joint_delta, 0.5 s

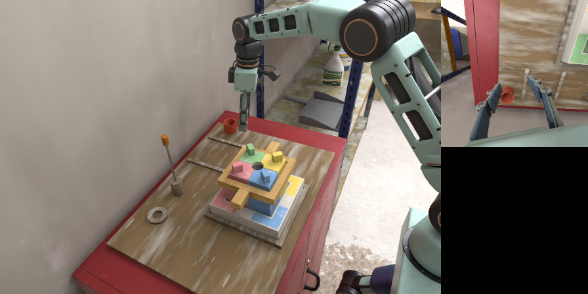R joints 17 36 -8 73 9 68 -47, 590 -208 98, 8 3 -100, -35 94 0, 69. Torso joints 311. Base. Camera 201 521 669, 43 -64 -64, -86 -50 -9

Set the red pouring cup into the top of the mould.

R479600461350528526708500 B500500500
